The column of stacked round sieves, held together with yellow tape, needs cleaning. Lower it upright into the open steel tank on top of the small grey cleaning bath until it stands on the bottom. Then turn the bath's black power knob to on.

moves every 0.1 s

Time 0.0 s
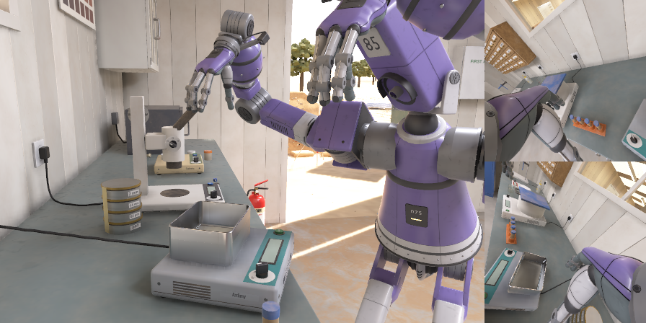C512 R482510465500600500442500419096t515488623i521606624m504606625r487607622e507513538 L531501376500600500558500581096t515512623i521394624m504394625r487393622e610489381

hold
Rt500499499i500502499
Rt500492497i500509496m500505498r500503499
Rt499485492i500518489m500512493r500509495
Rt501480487i500521486m500520486r500516490
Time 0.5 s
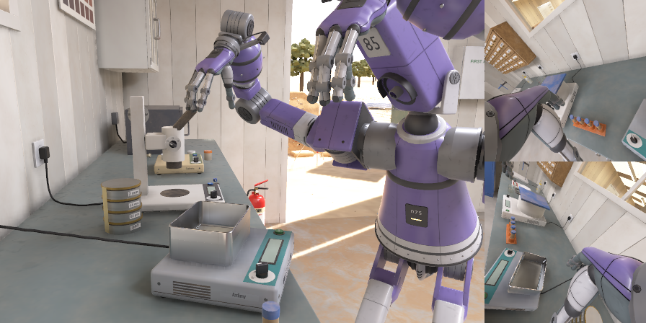C512 R482510465500600500442500419096t515481620i521613621m504611623r487610620e507513538 L531501376500600500558500581096t515512623i521394624m504394625r487393622e610489381

Rt501483487i500515488m500515488r500517488
Rt499491492i500509491m500510492r500511491
Rt500495495m500506495r500507494
Rt500498497r500506495
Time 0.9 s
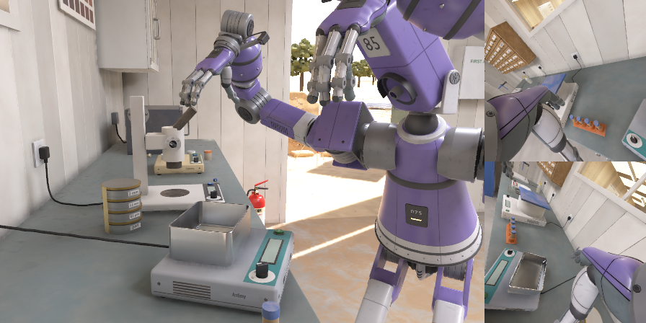C512 R482510465500600500442500419096t515465608i521629608m504628610r487627608e507513538 L531501376500600500558500581096t515512623i521394624m504394625r487393622e610489381

Rt500500499i500500501m500501500r500502499
R496502501500502500500t500508507i500494506m500492507r500495504
R490505503500504501500t500512510i500488510m500488510r500489508
R480509507499508501500t500506505i500497501m500498500r500494504
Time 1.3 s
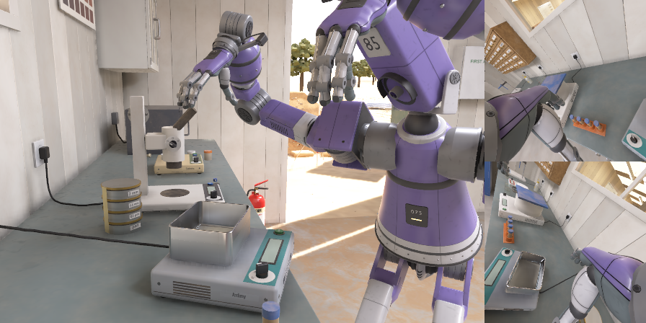C512 R480511465499600500439500420096t515470613i521624613m504623615r487624610e506514538 L531501376500600500558500581096t515512623i521394624m504394625r487393622e610489381

R471513510499512502500t500511506i500493503m500497500r500495504
R463516512499516503500t500499499i500497503m500497502
R460517513499517503500i500498503m500497504
R459518514499517503500t500497498i500498502m500497503
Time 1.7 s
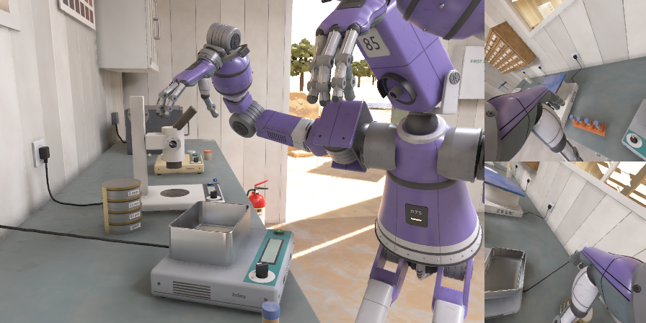C512 R467517469497600498426496433096t515476616i521619616m504620616r487620614e501525535 L531501377500600500558500581096t515512623i521394624m504394625r487393622e610489381

R458519514499518503500t500501501m500499501
R457519514499519503500t500508504i500493503m500496501
R458519514500518504500t500502501i500499500m500499500
R458519514500518504500
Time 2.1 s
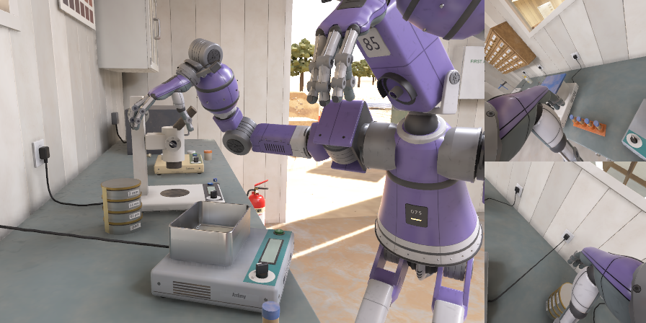C512 R446526476492600498409491459096t515478617i521614618m504617618r487619614e496538528 L531501376500600500558500581096t515512623i521394624m504394625r487393622e610489381

R458519514499518503500i500503499m500502500
R458520514499518504500
R460522513500518504500t500499500i500501500
R461525512499518503500
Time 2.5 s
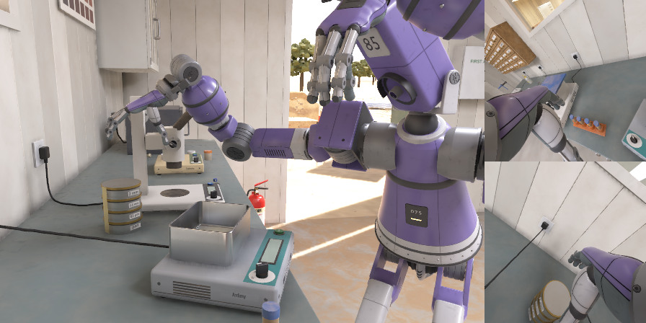C512 R428535482487599499402487484096t515476616i521618617m504619618r487619614e496541526 L531501377500600500558500581096t515512623i521394624m504394625r487393622e610489381

R462528512499518504500
R468532510499515504500e499509497
R475535507500512503500
R484532505500507502500
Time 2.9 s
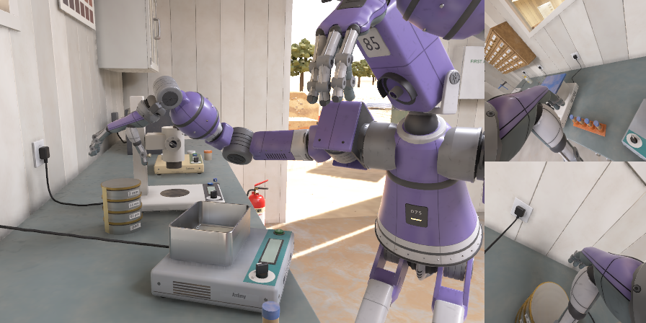C512 R414549486483599501402483507096t515476616i521618617m504619618r487619614e496545525 L531501377500600500558500581096t515512623i521394624m504394625r487393622e610489381

R492525502
R497515501
R500505501
R501501500
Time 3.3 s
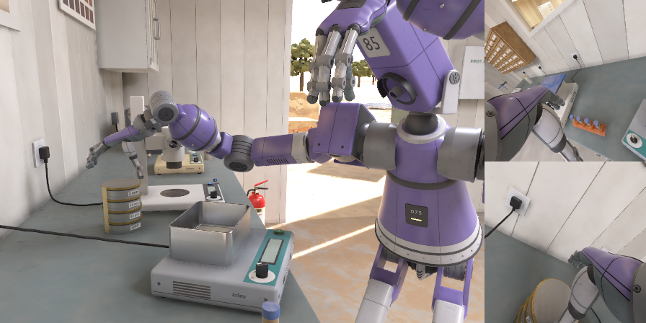C512 R412556487482598501402482509096t515476616i521618617m504619618r487619614e496550525 L531501376500600500558500581096t515512623i521394624m504394625r487393622e610489381

hold
hold
hold
R500506500t500502501i500495503m500496503r500496502
R500512500t500505503i500494504m500494504r500495503
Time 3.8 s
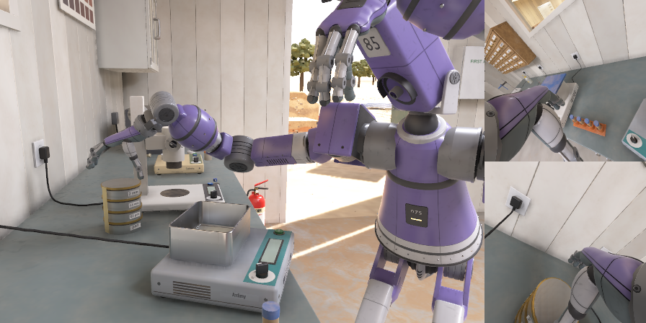C512 R412557487482598501402482509096t515476617i521617618m504618619r487618615e497551525 L531501376500600500558500581096t515512623i521394624m504394625r487393622e610489381

R500520501500501499500i500494504m500494504r500495503
R500525501i500494503m500493503r500496503
R500522500t500499500i500493504m500494503r500496503
R500516500t500497498i500494503m500494502r500495503
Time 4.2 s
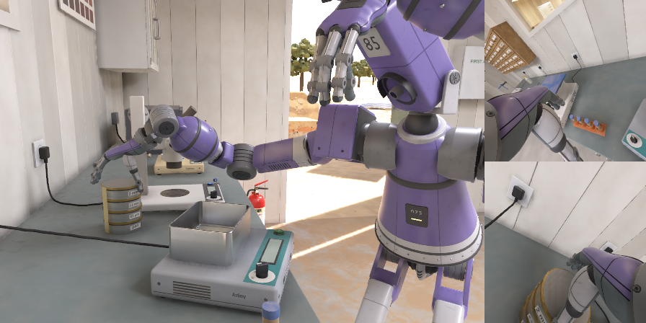C512 R412566487483599501402483510096t515479619i521609623m504609624r487612619e498557524 L531501376500600500558500581096t515512623i521394624m504394625r487393622e610489381

R500509501i500495502m500495501r500494503
Ri500496502m500495501r500494502
R499501500i500497501m500495501r500495501
Rt499501500i500494500m500494500r500495500
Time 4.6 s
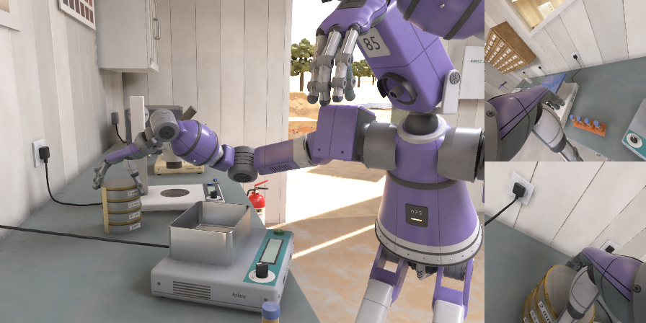C512 R412568487483599502402483510096t516476617i521603625m504603625r488605622e499558524 L531501376500600500558500581096t515512623i521394624m504394625r487393622e610489381

Ri500497500r500495500
Ri500497500m500496500r500495500
Ri500496500m500495500r500495500
Ri500495500m500495500r500495500
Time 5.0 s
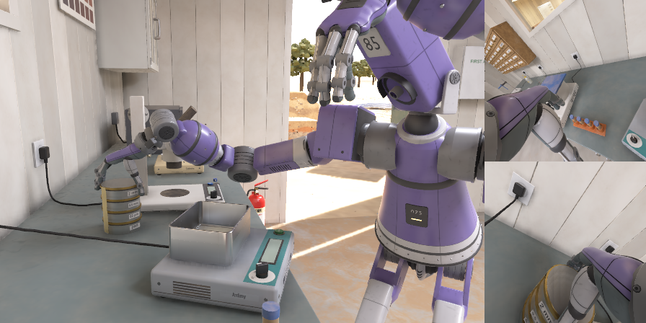C512 R412568487483599502402483510096t516477616i521597626m504597625r488599622e499558524 L531501376500600500558500581096t515512623i521394624m504394625r487393622e610489381

Rt499500500m500495500r500495500
Ri500501500m500495500r500495500
Rt499506502i500497500m500498500r500494500
Rt499519507i500489501m500495500
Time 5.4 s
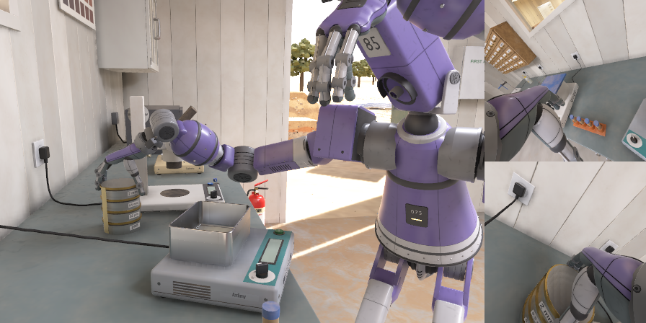C512 R412568487483599502402483510096t516476616i521595625m504595625r488592621e499558524 L531501376500600500558500581096t515512623i521394624m504394625r487393622e610489381

Rt500531509i500481501m500490500
Rt500530507i499479500m500487499r500493500
Rt500525505i499477501m500485499
Rt498522503
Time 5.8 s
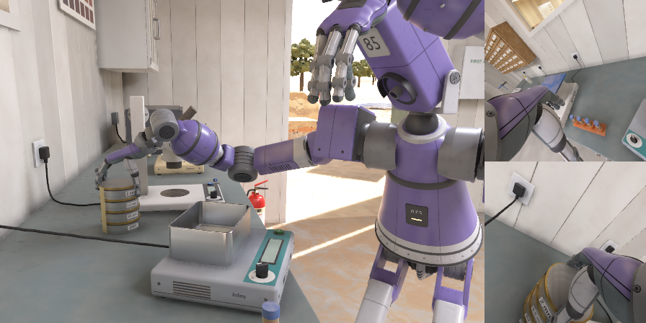C512 R413568487484599501402484510094t519488622i521596625m504597625r487593621e499558524 L531501377500600500558500581096t515512623i521394624m504394625r487393622e610489381

Ri499475501
Rt494520502
hold
R500497499t492519502r502492501
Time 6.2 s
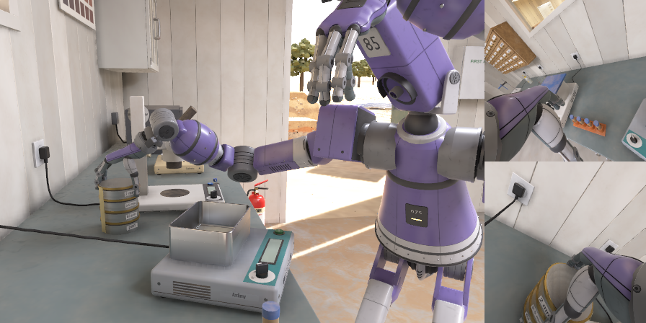C512 R412568488483599501402483510094t519489623i521597625m503597625r487593621e499558524 L531501377500600500558500581096t515512623i521394624m504394625r487393622e610489381

R500491499
R500477499
R501463500t491519502m502483499r501493500
R502455499
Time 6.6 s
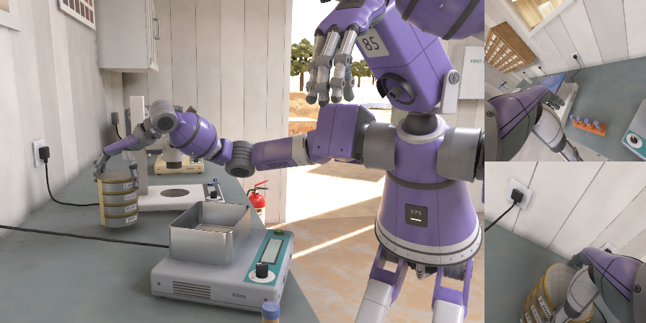C512 R412560487483599502402483510094t519488622i521597625m504597625r487593622e497553524 L531501376500600500558500581096t515512623i521394624m504394625r487393622e610489382

R502455498t490518502
R505455497500499500500
R511454493500498500500
R518453486500496501500t493517501i499474500r502492501
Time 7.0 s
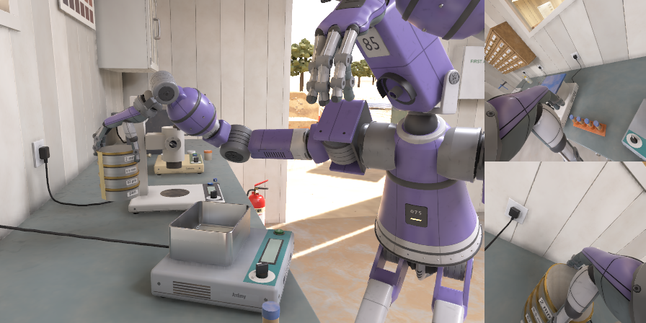C512 R414541485484599502402484509094t515488622i522596625m504597625r487594622e494541521 L531501377500600500558500581096t515512623i521394624m504394625r487393622e610489382

R527460475500495501500
R535471468500495501500
R540483465500496500500
R541492464500496500500e497502490
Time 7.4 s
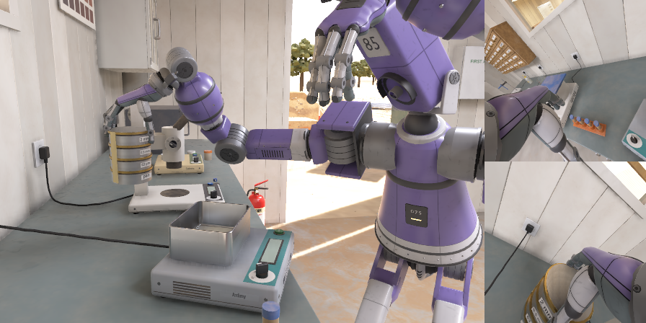C512 R428529473483598501402483502094t515488622i522596625m504597625r488594622e491541513 L531501376500600500558500581096t515512623i521394624m504394625r487393622e610489382

R541497462500495500500e499497497
R541499462500495500500t494516501r501493500e499490499
R542499462499495500500e499482499
R543500462499495499500e500477499 Le500500500
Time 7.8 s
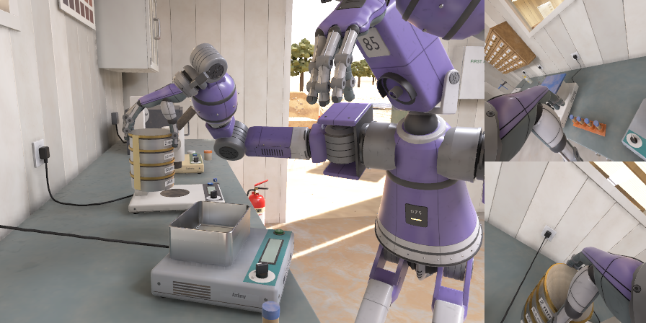C512 R444529459481598500402481496094t515488622i522596625m505597626r488594622e490537513 L531501376500600500558500581096t515512623i521394624m504394625r487393622e610489381

R543500462500495499500t495516501i498474500r501492501e499473496 Le500501500
R542500462500495499500e499472490 Le500501500
R542499461499495499500t496516501e499472485
R543498462499495499500e499472480
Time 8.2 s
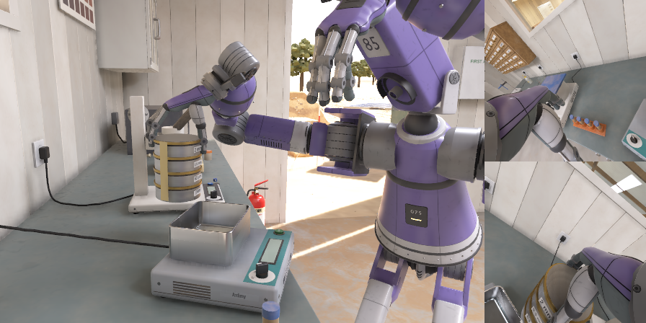C512 R465530440482598499402482488093t516488622i522596625m505597626r488594622e490525509 L531501376500600500558500581096t515512623i521394624m504394625r487393622e610489382

R540498465500496500500e500473476
R535498469500497500500e501475477
R526498476e502479482
R516497486e502486488
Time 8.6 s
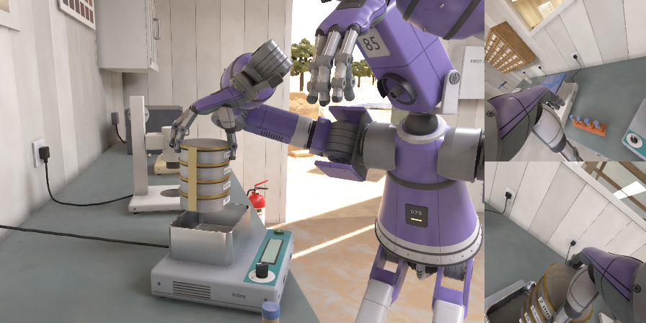C512 R480530427482598498403482484093t517488622i522596625m505597626r488594622e490514499 L531501376500600500558500581096t515512623i521394624m504394625r487393622e610489382

R508497494
hold
Ri497473500r501494500
R500498500
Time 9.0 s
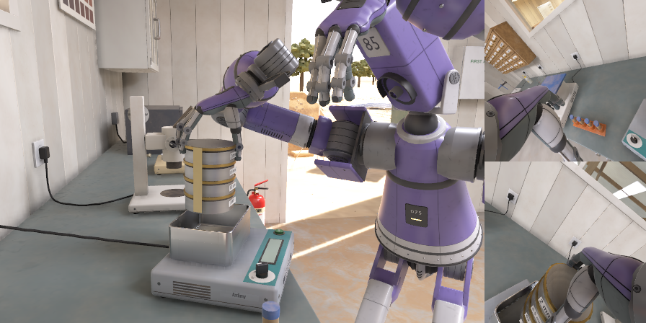C512 R482530426482598498403482484093t517488622i522596625m504597626r488594622e491513498 L531501376500600500558500581096t515512623i521394624m504394625r487393622e610489381

R500500500
R501505502499500499500
R502511503498500499500
R502519503498500499500
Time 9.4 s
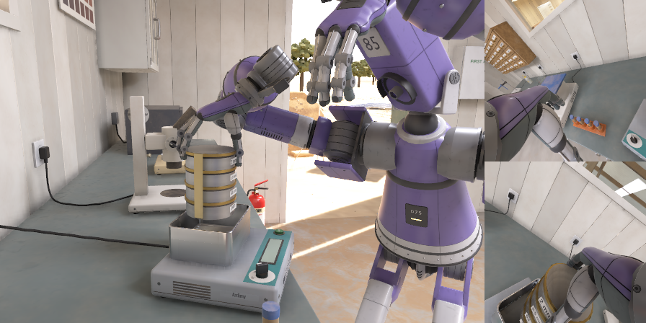C512 R482535426483598496403483484093t517488622i521596625m504597626r488594622e490515499 L531501376500600500558500581096t515512623i521394624m504394625r487393622e610489381

R502526502499500498500
R501529501
R500526500
R500520500
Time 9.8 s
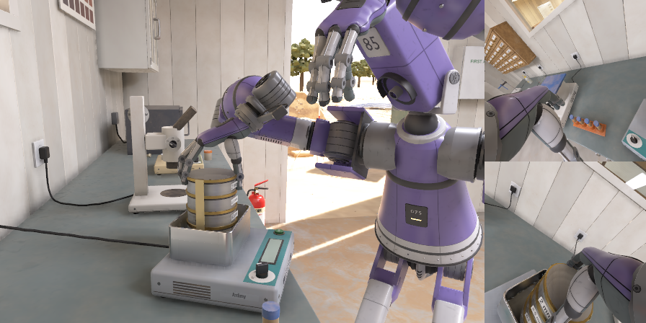C512 R482547426485599495403484484093t517488622i521596625m504597626r488594622e489520502 L531501376500600500558500581096t515512623i521394624m504394625r487393622e610489381

R501515501
R501510500
R500506500
hold
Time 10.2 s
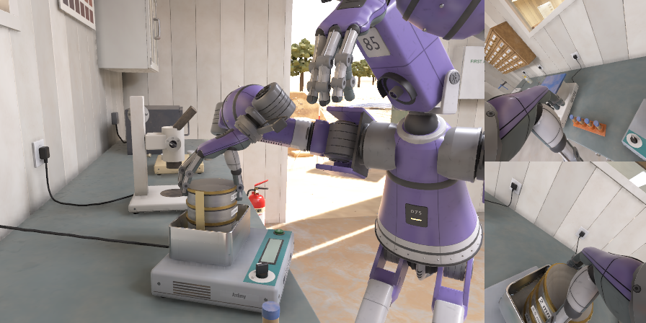C512 R482552426485599495403484484093t517488622i521596625m504597626r488594622e489523503 L531501376500600500558500581096t515512623i521394624m504394625r487393622e610489381

hold
hold
R500501500t501511502i499482501m501489500r501496500
Rt499502501i500496501m500497500r500499500
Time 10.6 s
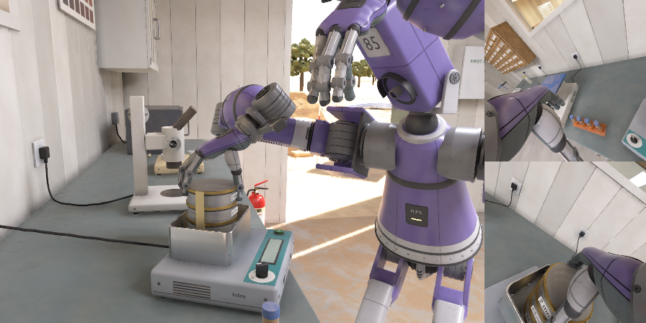C512 R482552426485599495403484484094t519488622i521597625m504597626r488594622e489523503 L531501376500600500558500581096t515512623i521394624m504394625r487393622e610489381

R500501501500501500500t499499500i500501500m500501500r500501500
Rt498499499m500501500r500502500
Rt498499499i499500500m500502500r500502500
R500501500500501500500t498498498i499501500m500502500r500502500
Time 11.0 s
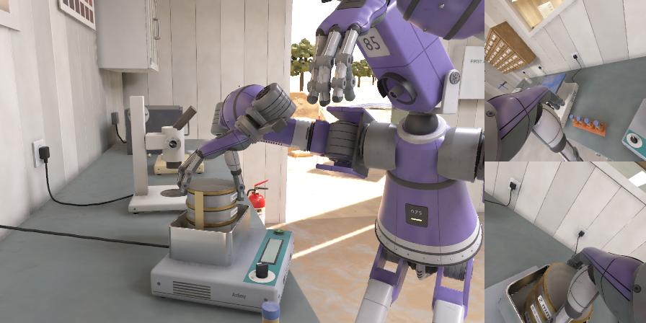C512 R482552426485599495402484485096t518485621i522600625m504600626r488596622e489523503 L531501376500600500558500581096t515512623i521394624m504394625r487393622e610489381

Rt498494497i499507500m500510499r500507500
R500499500t498488493i499517494m500515495r500517496e501496500
R500495501t497491495i499517492
R500488500t498496498i500509495r500512495
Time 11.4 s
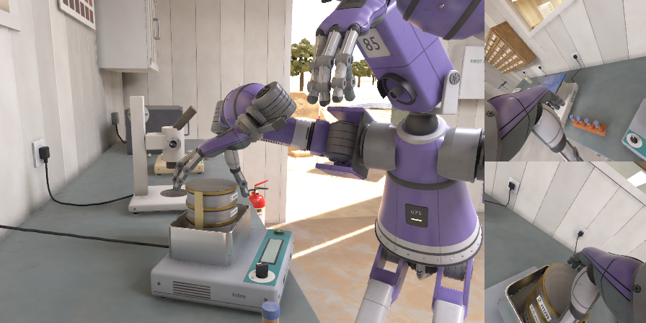C512 R482551427484599495402484486096t515474615i521617618m504614621r488612618e489522502 L531501376500600500558500581096t515512623i521394624m504394625r487393622e610489382

R500480500t499502501i500500499
R500475500t500503502
R501476500t500503502
R500483500t502502501
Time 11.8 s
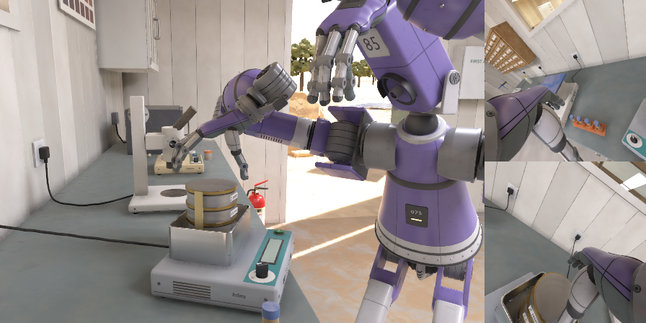C512 R482541427484599495402484486096t515477618i521615619m504615621r488616616e490519501 L531501377500600500558500581096t515512623i521394624m504394625r487393622e610489382

R500491500t500502501
Rt500501500
hold
hold
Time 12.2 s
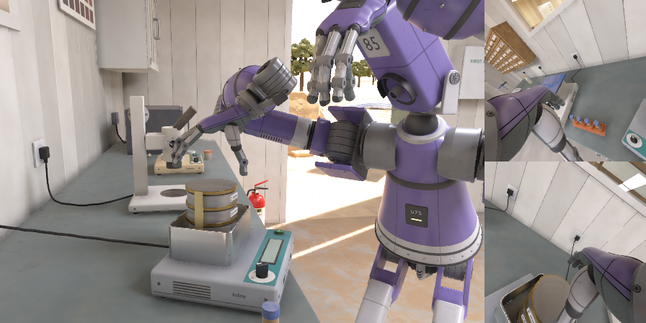C512 R482539427484599495402484486096t515479618i521615619m504615621r488616616e490518501 L531501377500600500558500581096t515512623i521394624m504394625r487393622e610489382

R502500497501497500500t500505502i500495503m500494503r500494503
R504500494501493499500t500510506i500490506m500488505r500489505
R507500492502489499500t500510505i500489506m500487504r500488505
R509500489503485499500t500509504i500488504m500489502r500490503
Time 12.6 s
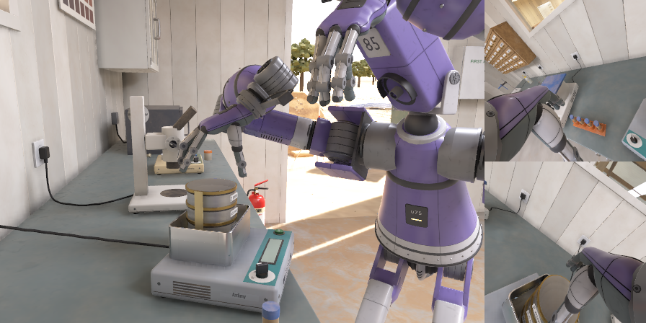C512 R485539424486599496405485473096t515488623i521605624m504603625r488605621e490518500 L531501377500600500558500581096t515512623i521394624m504394625r487393622e610489382

R511499487503483498500t500511502i500488502m500489501r500490501e501496500
R511499487503482498500t500509501i500489500m500488500r500488500
R511499488503482498500i500489500m500488500r500489500
R510500488503483498500t500505500i500489500m500488500r500489500
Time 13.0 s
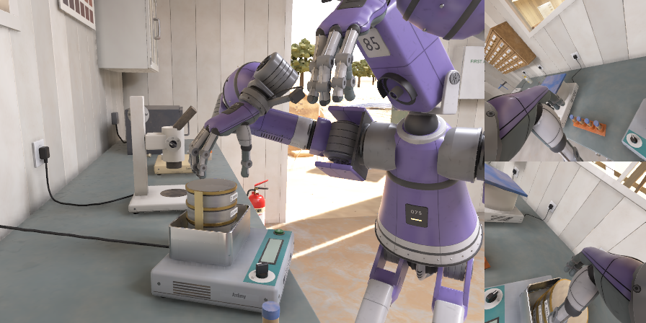C512 R489539419489599498414489451078t515498624i521591625m504590625r488592622e490517500 L531501377500600500558500581096t515512623i521394624m504394625r487393622e610489382

R510500487503483498500t500509500i500488500m500488500r500488500
R511499487503482498500t500512500i500489500m500488500r500489500
R511499487503482498500t500511500i500489500m500488500r500488500
R511500487504482498500t500511500i500488500m500493500r500488500
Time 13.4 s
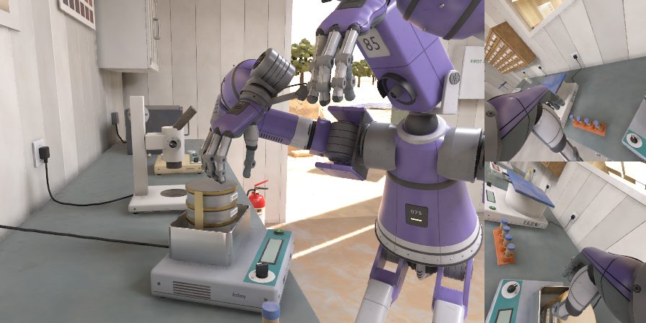C512 R495539413493600501432496426049t515511625i521575626m504574626r488576622e490517498 L531501377500600500558500581096t515512623i521394624m504394625r487393622e610489382

R510500487503483498500t500511500i500494500m500495500r500495500
R511499487503483498500t500511500i500495500m500496500r500495500
R511499487503482499500t500499500m500499500e500497493
R511499487503482499500t500507499i500493499m500496499e500497493
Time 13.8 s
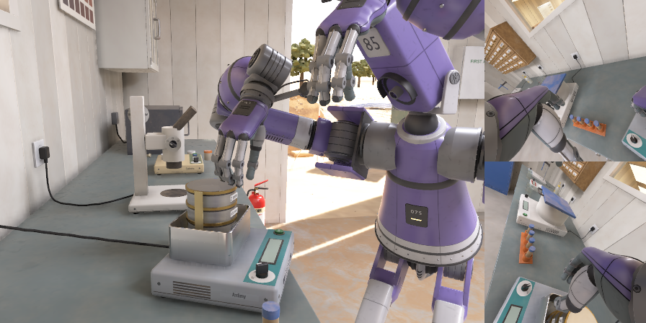C512 R500539407494600504455501411036t515519625i521569626m504570625r488570622e489517494 L531501377500600500558500581096t515512623i521394624m504394625r487393622e610489382

R511500487503483498500t500502500i501500500m500499500e500498490
R510502487503483498500t500506500
R510504487503482498500t500507499i500498500m500499500
R510506488503483498500t500502500i500501500m500501500
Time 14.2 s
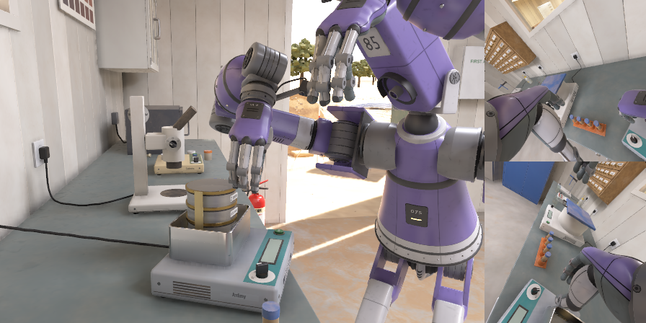C512 R505540402495600508481507402026t515526624i521566625m504568625r488569622e489516489 L531501376500600500558500581096t515512623i521394624m504394625r487393622e610489381

R509509489503483498500
R507512491504482498500m500501500
R505514493504482498500
R504515495503483498500
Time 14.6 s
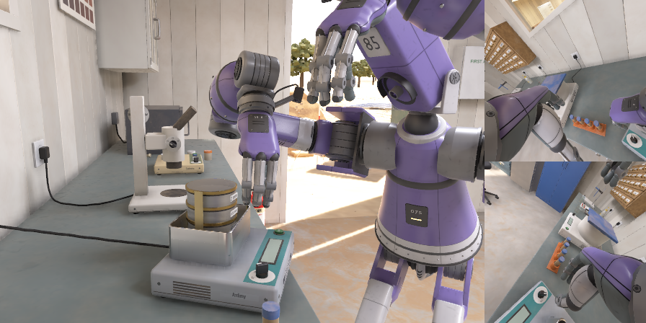C512 R508545398495599513508513401029t515525624i521569626m504569625r488569622e489519484 L531501376500600500558500581096t515512623i521394624m504394625r487393622e610489381

R504516496503483498500
R503517497503483498500e500505494
R501521498503485499500
R500525500502488499500
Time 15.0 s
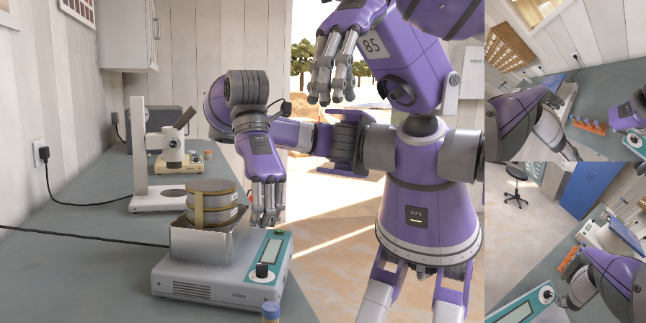C512 R509554397494599516531517407029t515525624i521569626m504569625r488569622e489522481 L531501376500600500558500581096t515512623i521394624m504394625r487393622e610490382

R500531500501493499500
R500536500
R500531500
R500522500
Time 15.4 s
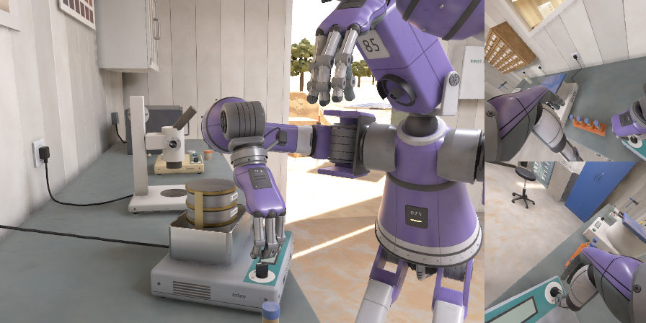C512 R509567397494598516535517408029t515525624i521569626m504569625r488569622e488529482 L531501376500600500558500581096t515512623i521394624m504394625r487393622e610489382

R500511500
hold
hold
hold
R500507501t500505500i500495500m500495500r500494500
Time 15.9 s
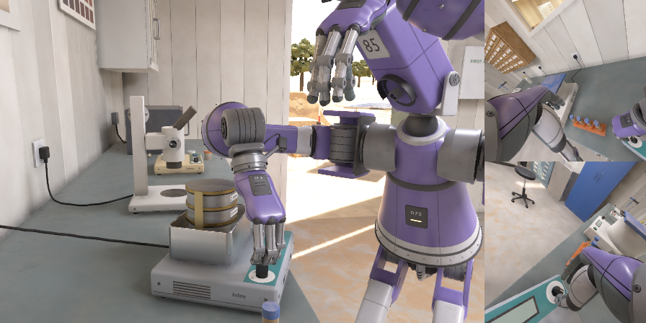C512 R509569397494599516535517408029t515525624i521569626m504569625r488569622e488530482 L531501376500600500558500581096t515512623i521394624m504394625r487393622e610489382

R501514501
R501517501t500505500i500494500m500495500r500494500
R501516501t500504500i500494500m500495500r500494500
R500509500t500504500i500494500m500495500r500494500e500500502
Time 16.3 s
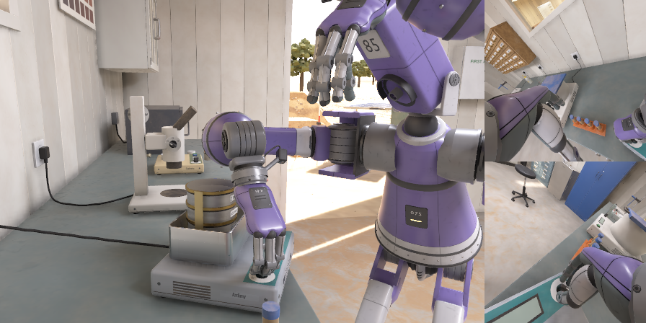C512 R509576398494598516535517408017t515531624i521562626m504563625r488562622e488533483 L531501376500600500558500581096t515512623i521394624m504394625r487393622e610489382

Rt500504500i500494500m500495500r500494500
Rt500504500i500494500m500495500r500494500
Rt500504500i500499499m500495500r500494500
Rt500505500m500501500r500495499
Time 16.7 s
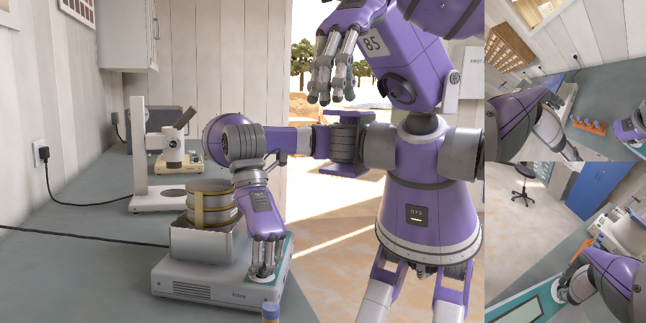C512 R509576397494599516535517408008t515535625i521558626m504558626r488554622e488532483 L531501376500600500558500581096t515512623i521394624m504394625r487393622e610489381

Rt500501500i500496499m500499500r500496499
Rt500507497i499491498m500497498
Rt501514494i499487496m500493497
R500501501t502519492i499485494m500492496
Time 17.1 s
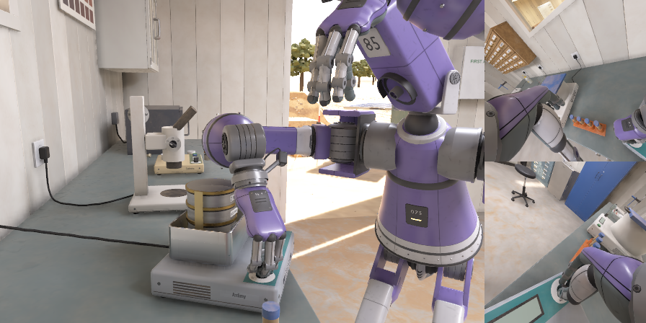C512 R509576397494599516535517408005t515537624i521556626m504557625r488550621e488532483 L531501376500600500558500581096t515512623i521394624m504394625r487393622e610489381

Ri499486495m500493497
R499500501500504501500t502518493
R499500501501509501500
R499500500501514500500
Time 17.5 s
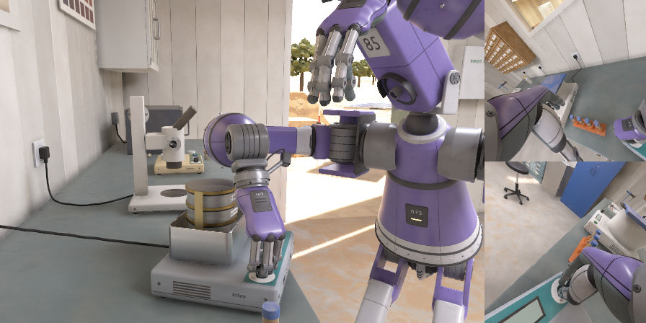C512 R509576397495598517527518405005t515537624i521556626m503558625r488550621e488532483 L531501376500600500558500581096t515512623i521394624m504394625r487393622e610489382

R499500500500517500500
R499500500500519500500
R498500500500520500500
R498500500500519500500
